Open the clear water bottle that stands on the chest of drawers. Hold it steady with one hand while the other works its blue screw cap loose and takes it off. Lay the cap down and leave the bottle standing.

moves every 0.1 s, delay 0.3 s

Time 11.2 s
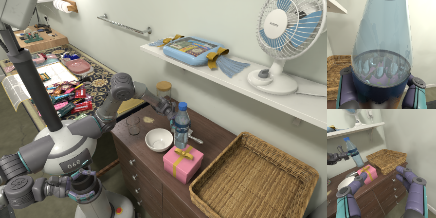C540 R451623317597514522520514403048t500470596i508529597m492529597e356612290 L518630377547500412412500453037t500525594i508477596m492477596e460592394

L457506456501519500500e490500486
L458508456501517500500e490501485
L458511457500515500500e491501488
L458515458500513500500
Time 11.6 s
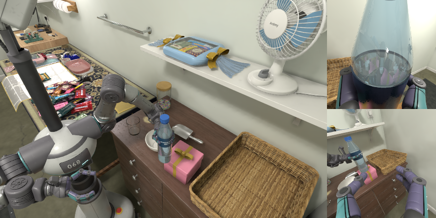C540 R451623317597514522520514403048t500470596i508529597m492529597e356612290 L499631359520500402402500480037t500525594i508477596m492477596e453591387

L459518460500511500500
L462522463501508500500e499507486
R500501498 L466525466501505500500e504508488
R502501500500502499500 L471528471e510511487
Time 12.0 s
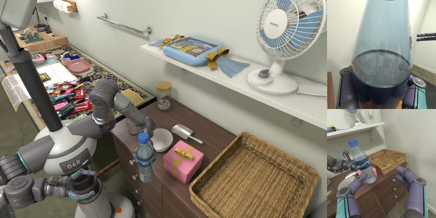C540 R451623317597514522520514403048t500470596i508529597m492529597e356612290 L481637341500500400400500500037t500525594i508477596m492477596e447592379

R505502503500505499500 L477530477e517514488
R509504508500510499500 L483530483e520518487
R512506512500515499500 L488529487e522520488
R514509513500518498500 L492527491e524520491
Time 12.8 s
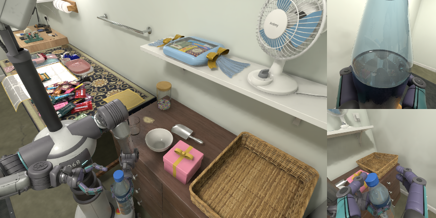C540 R458627324599511494493513401048t500470596i508529597m492529597e372608292 L464661325496500400400500504037t500525594i508477596m492477596e459606367

R508512506500514498500 L500506498
R505509503500510499500
R503506501500506499500
L499500499
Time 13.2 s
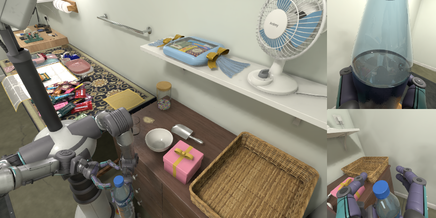C540 R463633329595507470469514406048t500470596i508529597m492529597e390605301 L464666324496500400400500504037t500525594i508477596m492477596e461610365

R500501498500501500500
hold
L500500498t500470489
hold
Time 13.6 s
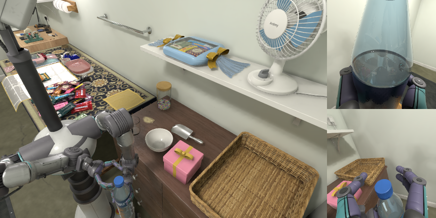C540 R463634329593507464464514408048t500470596i508529597m492529597e393605304 L464666324496500400400500504037t500525594i508477596m492477596e461610365

hold
L500500497
hold
L499501497
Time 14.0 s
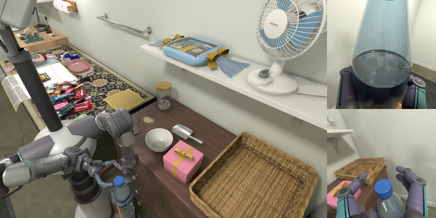C540 R463634329593507464464514408048t500470596i508529597m492529597e393605304 L464666324496500400400500504037t500525594i508477596m492477596e461610365

hold
hold
hold
R503506497
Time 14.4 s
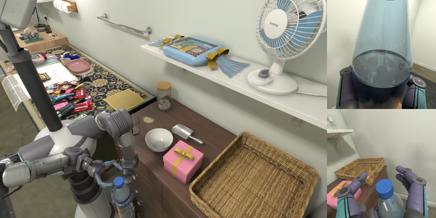C540 R463634329593507464464514408048t500470596i508529597m492529597e393605304 L464666324496500400400500504037t500525594i508477596m492477596e461611364

R506512496
R511518494
R514521492
R516517491
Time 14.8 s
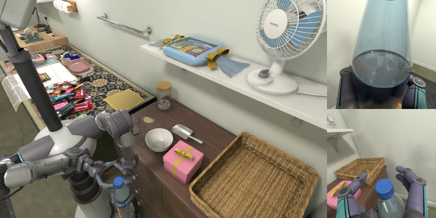C540 R465637329593507464464514408048t500470596i508529597m492529597e395606304 L464666324496500400400500504037t500525594i508477596m492477596e461611364

R517512491
R513506493
R508503495
R504501497
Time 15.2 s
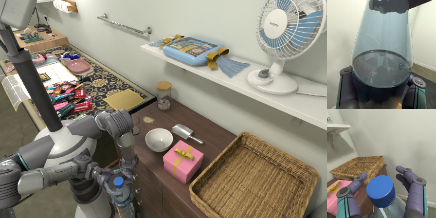C540 R472644326593507464464514408048t500470596i508529597m492529597e401611304 L464666324496500400400500504037t500525594i508477596m492477596e461611364

hold
hold
hold
Rt500503501i500499501m500499501
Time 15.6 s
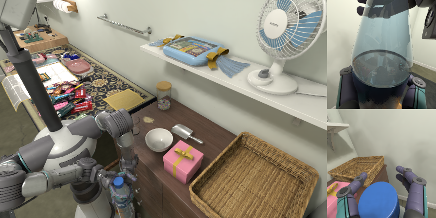C540 R474644325593507464464514408048t500470596i508529597m492529597e402612304 L464666324496500400400500504037t500525594i508477596m492477596e461611364

Rt500515504i500494503m500494503
Rt500531502i500486505m500486505
Rt500543496i500481505m500481505
Rt500543488i500482503m500482503
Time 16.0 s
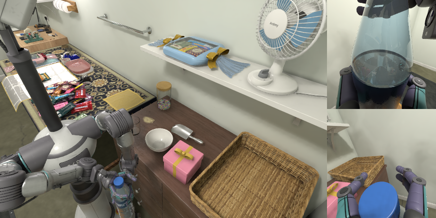C540 R474644325593507464464514408044t500473597i508529598m492529598e402612304 L464666324496500400400500504037t500525594i508477596m492477596e461611364

Ri500486501m500486501
R499501498t500523487i500489500
Rt500519491i500480497m500480497
Rt500516492i500451473m500451473
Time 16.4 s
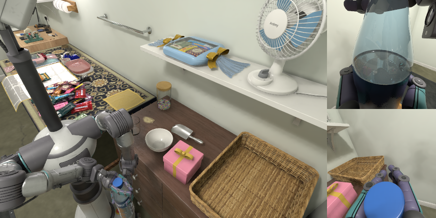C540 R474644325593507464464514408007t500501600i508519603m492519603e402612304 L464666324496500400400500504037t500525594i508477596m492477596e461611364

Rt500512491i500446433m500448432
Rt500509490i500474414m500476414
Rt500512489i500500421m500502420
Rt500509492m500515439
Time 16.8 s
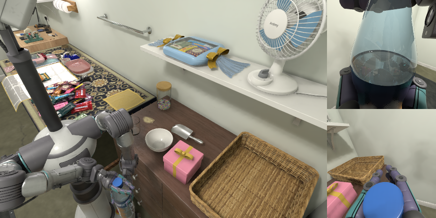C540 R474644325593507465464513408000t500494602i508493594m492493594e401612304 L464666324496500400400500504039t500527595i508477596m492477596e461611364

Rt500503495i500519446m500519445
Rt500503496i500524446m500524445
Rt500502496i500528446m500529445 Lt500466488i500527489m500528489
R500501500502498500500i500531446m500532446
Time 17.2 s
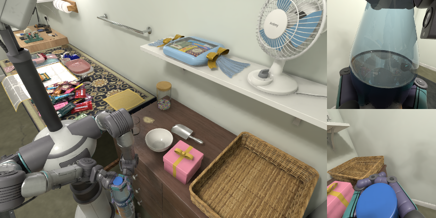C540 R474644325593507465464512407000t500503591i508477568m492477568e401612304 L464666324496500400400500504040t500528594i508477596m492477596e461611364

R501501501502494500500
R501501503501487499500
R501501505501479499500t500501502m500532445
R502500507502473500500
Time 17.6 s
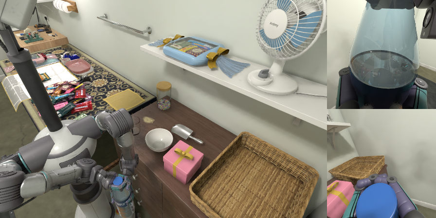C540 R474644326595507469468513406000t500504586i508477568m492477568e400612303 L464666324496500400400500504040t500528594i508476595m492476596e461611364

R501500508502470500500
R500500508502468500500t500502501
R499500508502467500500t500501502 L499500497t500471490i500529489m500529489
R497500507501467499500t500502501
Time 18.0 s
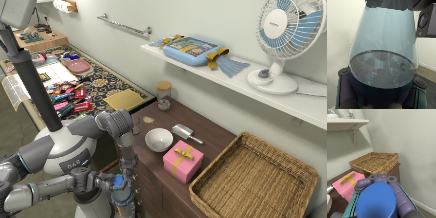C540 R475644329600507504503513401000t500504588i508477568m492477568e393616294 L464666324497500400400500503036t500524595i508476595m492476595e461611364

R496501507500468500500 Lt500475491
R497502504500473500500t500504500
R498502502500480500500m500532446
R498501501501488500500t500506499 Lt500472489i500525491m500525491
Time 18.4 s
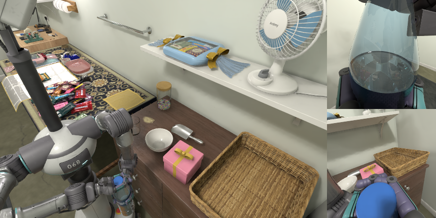C540 R474644334588507547546514412000t500503589i508477568m492477567e388632285 L464666324498501400400500502032t500522595i508479595m492479595e461610364

R499500500501494500500t500506499
Rt500507498
Rt500508497
hold
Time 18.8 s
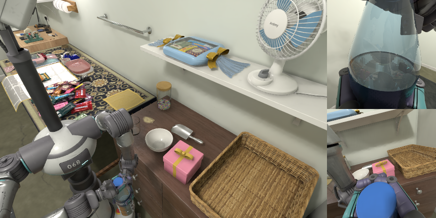C540 R473644334578507562561514422000t500502590i508477568m492477567e388645284 L464666324496501400400500504035t500524595i508478595m492478595e461610364

Rt500499501i500508450m500509450
Rt500487507i500497470m500498469
Rt500470510i500499504m500499503
Rt500458508i500528529m500527529
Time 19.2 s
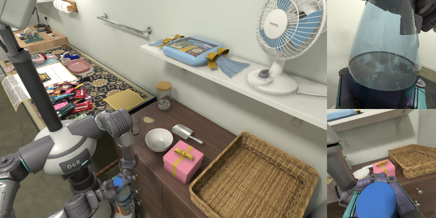C540 R473644334578507562561514422000t500502590i508477568m492476567e388645284 L464666324496501400400500504036t500526595i508478595m492478595e461610364

Rt500457505i500571530m500568532
Ri500571527
Rt500456499i500575519m500571519 Li500525490
R500501499t500448497i500573502m500569503
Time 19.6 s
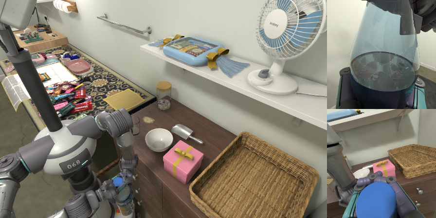C540 R473644335578507562561514422000t500496597i508478576m492478577e388645284 L464666324496501400400500504032t500523595i508479595m492480595e461610364

Rt500467486i500528493m500528494
R499497498t500490496i500503498m500505497
R496492496500500501500t500501500i500489501m500491500
R493487494500500504500t500508504i500485501m500487500
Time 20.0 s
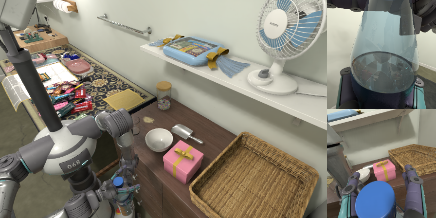C540 R473644335578507563561514422083t500448595i508553595m492551597e388646284 L464666324496500400400500504030t500522594i508480595m492480595e461611364

R491483492500500508500i500488500m500489500
R491482491500501517500i500489500m500489500
R491482491499504529500i500490500m500489500
R492484491498508538500t500503501i500499500m500499500
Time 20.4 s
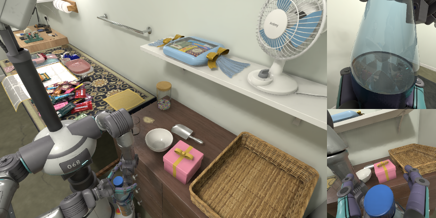C540 R470639333577512563560517422079t500449595i508540597m492539597e385638283 L464666324496500400400500504030t500522594i508480595m492480595e461611364

R494487492497512542500t500511502i500495500m500496500
R495489494495515543500t500502500i500498500m500499500
R496492496493518542500t500503499i500495500m500495500e524461547
R498497497491522541500t500503499i500496500e532474549
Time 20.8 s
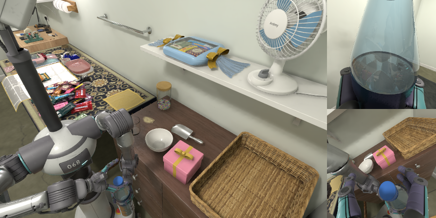C540 R467633330566552554536540416068t500453597i508533597m492532597e384612292 L464666324496500400400500504030t500522594i508480595m492480595e461611364

R499501498489524539500t500508499
R500502499487524536500t500510500
R501504499485524532500t500511500
R501504500486520524500t500506500
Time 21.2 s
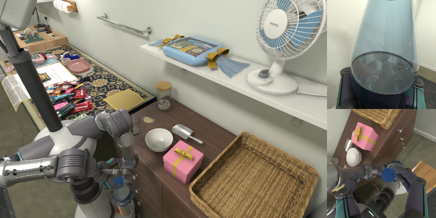C540 R466631328534590527483534407058t500459596i508528597m492528597e395600312 L464666324496500400400500504030t500522594i508480595m492480595e461611364

R500503500490514516500t500505500
R499502499494507509500t500504500
R498502499498503503500i500497500m500497500
Rt500513498i500489498m500489498
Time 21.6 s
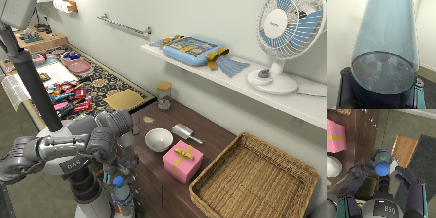C540 R466633328503600502449503414048t500468596i508528597m492528597e411607328 L464666324496500400400500504030t500522594i508480595m492480595e461611364

Rt500501500i500499500m500500499
Ri500502500m500503500
Rm500506501
hold
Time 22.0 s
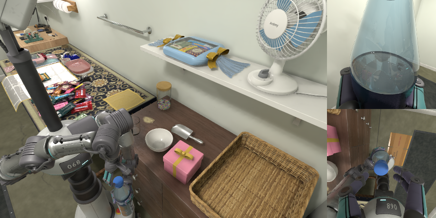C540 R465633328500600499446500416033t500477596i508522596m492522596e412608329 L464666324496500400400500504030t500522594i508480595m492480595e461611364

hold
R498502499
hold
R498501498
